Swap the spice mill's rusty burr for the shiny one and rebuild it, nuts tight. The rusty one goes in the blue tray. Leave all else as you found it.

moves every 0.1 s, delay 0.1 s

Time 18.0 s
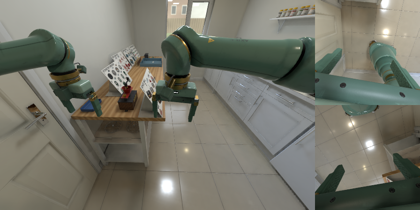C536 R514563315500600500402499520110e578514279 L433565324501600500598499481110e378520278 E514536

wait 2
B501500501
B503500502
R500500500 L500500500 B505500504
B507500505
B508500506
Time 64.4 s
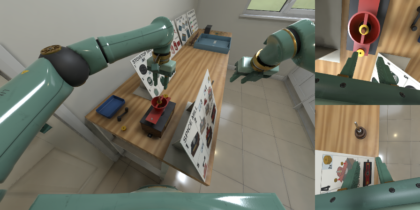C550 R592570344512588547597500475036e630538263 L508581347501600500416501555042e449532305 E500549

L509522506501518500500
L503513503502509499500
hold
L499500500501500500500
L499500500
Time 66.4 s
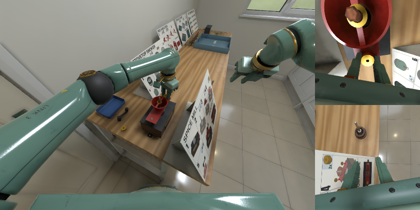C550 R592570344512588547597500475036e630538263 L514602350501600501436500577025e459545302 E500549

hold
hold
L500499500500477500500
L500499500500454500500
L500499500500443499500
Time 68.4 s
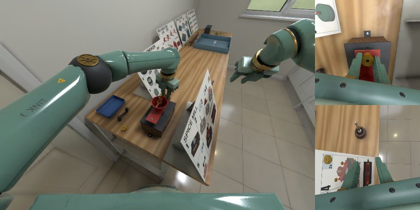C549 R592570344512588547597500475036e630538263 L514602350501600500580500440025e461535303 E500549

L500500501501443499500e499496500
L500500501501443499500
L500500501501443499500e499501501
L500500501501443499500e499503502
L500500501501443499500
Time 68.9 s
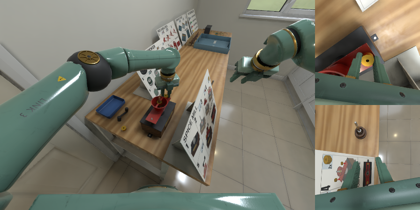C549 R592570344512588547597500475036e630538263 L514602350501600500592499538025e461532302 E500549

L500500501501447499510e498501501
L500500501501466499500
hold
L500499500501498500500
L500499499501504500500
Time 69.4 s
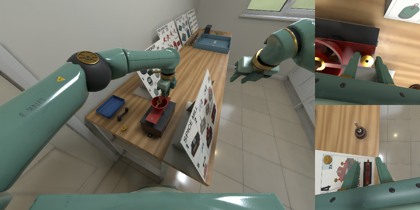C550 R592570344512588547597500475036e630538263 L514602350501600501553499585035e461533302 E500549

L500499499500522500500
L499500500500542501500
L499500500500552501500
L500500500500553500500
L500500499500554500500
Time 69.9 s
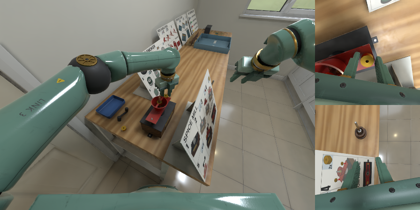C550 R592570344512588547597500475036e630538263 L514602350501600501587499549035e460535302 E500549

L500500499500554501500
L500500499500554501500
L500499500500554501500e500504499
L500499500500553501500
L500499499500554500500
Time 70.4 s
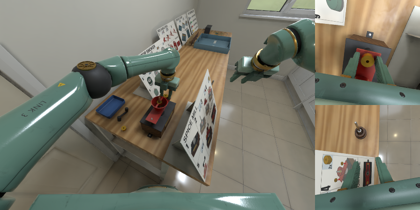C550 R592570344512588547597500475036e630538263 L514602351501600501584500446035e459539303 E500549

L500500499500553500500
L500500500500554501500
L500500500501553501500
L500500499500554501500e499503499
L499500499500554501500
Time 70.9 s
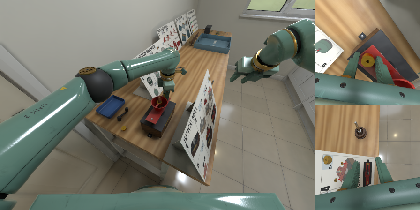C550 R592570344512588547597500475036e630538263 L514602350501600501502501400035e459543302 E500549

L500499500500553500500
L500499500500554500500
L500500500500554501500
L500500499500554501500
L500500499500550500500
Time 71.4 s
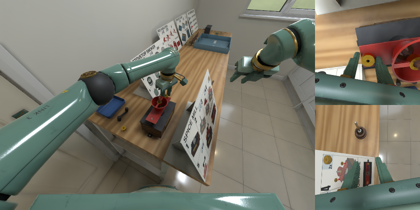C550 R592570344512588547597500475036e630538263 L514602351501600501418501442035e459546302 E500549

L500500499501533500500
hold
hold
L500499500500500500465
hold
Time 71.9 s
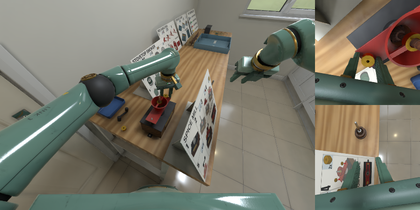C550 R592570344512588547597500475036e630538263 L514602350501600502403501478031e459547302 E500549

hold
hold
L500499500500496500500
L500499500500476500500e500495500
L500499500500455499500
L500499500500445499500
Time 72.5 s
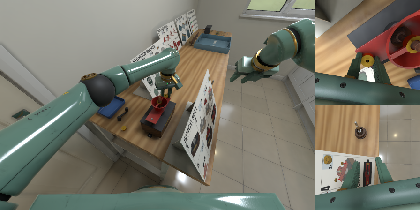C549 R592570344512588547597500475036e630538263 L514602350501600501406501465026e459547302 E500549

L500499500500443499500
L501499500501443499500e499491501
L501499500501442499500
L501499500501442499500
L501499500500442499500
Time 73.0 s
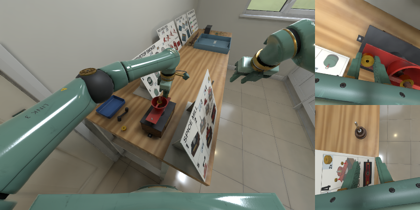C549 R592570344512588547597500475036e630538263 L514602350501600501482501402026e459543302 E500549

L501499500501443499500
L500499500501443499500e499491502
L500499500500443499500
L500499500500443499500
L500499500501443499500
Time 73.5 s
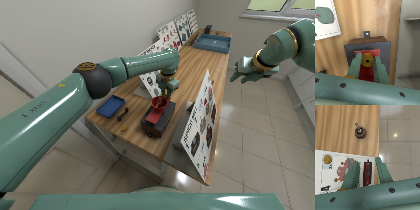C549 R592570344512588547597500475036e630538263 L514602350501600501576500435026e459540303 E500549

L500499500501443499500
L500499500500443499500e503491500
L500499500500443499500
L500499501501442499500
L500499501501443499500
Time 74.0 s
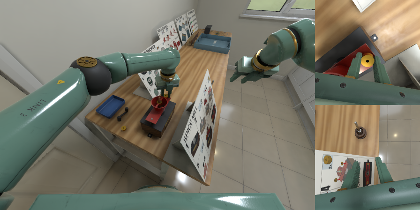C549 R592570344512588547597500475036e630538263 L514602350500600501594499533026e460536303 E500549

L500499501501442499500
L500499501501446499510e502490499
L500499501501466499509
L500499500501487499500
hold
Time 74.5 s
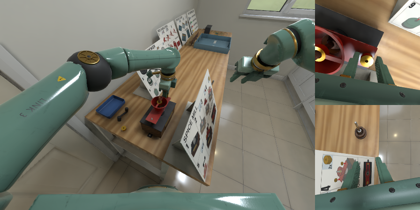C550 R592570344512588547597500475036e630538263 L514602351501600501531499595036e461532302 E500549

hold
hold
hold
L500500499
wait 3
L500499500500523501500
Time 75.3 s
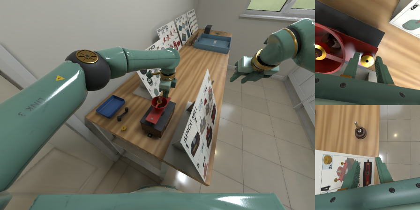C550 R592570344512588547597500475036e630538263 L514602350501600501529498596035e461532302 E500549

L500499499500546501500
L500500499500556501500
L499500500500558501500
L499500500500557501500e500506501
L500500500500557500500
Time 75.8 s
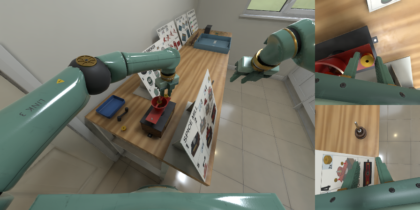C550 R592570344512588547597500475036e630538263 L514602350501600501591499541035e460536303 E500549

L501499499500557500500
L500500499500557501500
L499500500500557501500
L499500500500557501500
L500499499500557501500e501504500
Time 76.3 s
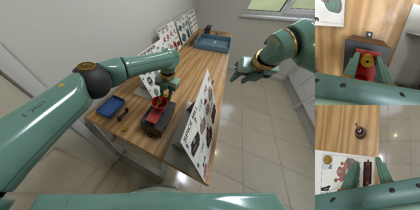C550 R592570344512588547597500475036e630538263 L514602351501600501581500442035e459540303 E500549

L500500499500557501500
L500500500500558501500
L500500500500557501500
L500499499500557500500
L500499499500557500500
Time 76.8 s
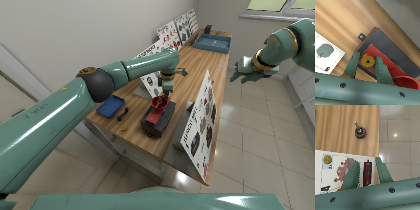C550 R592570344512588547597500475036e630538263 L514602350501600501490501401035e459543302 E500549

L500500499501557501500e499503500
L500500499501557501500
L500499500500557501500
L499500500500557501500
L500500499500557500500
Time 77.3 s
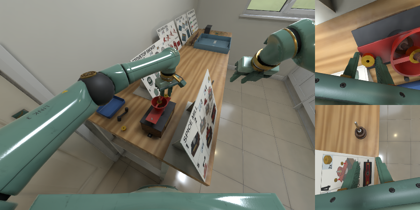C550 R592570344512588547597500475036e630538263 L514602350501600501409501459035e459546302 E500549

L500500499500558500500
L500499500500558501500
L500500500500557501500e501502499
L500500500500557501500
L500499500500553500500
